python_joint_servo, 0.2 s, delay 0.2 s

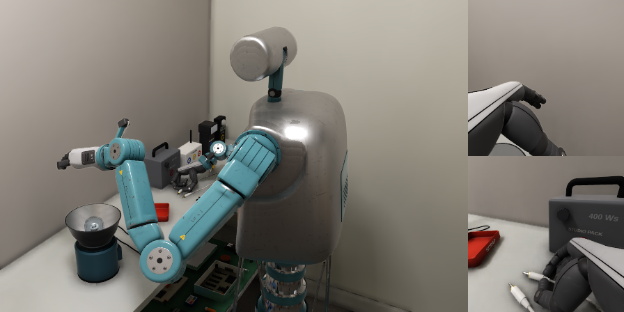R joints 4 28 2 98 67 -54 6, 466 -248 -1, 1 67 -74, 100 -1 0, 0, tips 17 36 106, 19 55 108, 7 44 66. L joints 38 41 -11 129 37 -76 92, 547 212 314, 45 -70 -55, -84 -54 -1, 96, tips 15 12 123, 21 -106 124, 4 -106 125. Torso joints 287. Base. Camera -183 1228 878, 26 -87 -41, -95 -30 4
right.servo_j([0.069, 0.493, 0.037, 1.715, 1.165, -0.947, 0.106])
right.gripper.move(0.000)
right.move_thumb(0.017, 0.036, 0.106)
right.move_index(0.019, 0.055, 0.108)
right.move_middle(0.007, 0.044, 0.066)
left.servo_j([0.657, 0.720, -0.194, 2.257, 0.654, -1.333, 1.600])
left.gripper.move(0.096)
left.move_thumb(0.015, 0.012, 0.123)
left.move_index(0.021, -0.106, 0.124)
left.move_middle(0.004, -0.106, 0.125)
torso.move(0.287)
base.move(0.000, 0.000, 0.000)

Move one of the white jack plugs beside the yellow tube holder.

right.servo_j([-0.072, 0.495, 0.120, 1.930, 1.095, -0.971, 0.242])
right.move_thumb(0.018, 0.044, 0.102)
right.move_index(0.020, 0.047, 0.103)
right.move_middle(0.007, 0.045, 0.063)
left.servo_j([0.657, 0.721, -0.193, 2.259, 0.655, -1.333, 1.600])
